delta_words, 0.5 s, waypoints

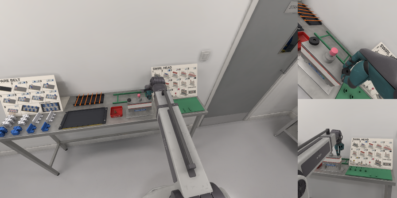R -3 617 690, 0 100 0, -33 -1 94, 19, tips 15 29 122, 24 61 123, 6 65 122, -8 29 64, -17 31 57. Base. Head -12 43. Camera 786, 0 68 73, 100 0 0

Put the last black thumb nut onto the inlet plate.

R down 3 away 3 cw 40 close 15t502520493i498493498m499491497r500500499l500500501 B500500500
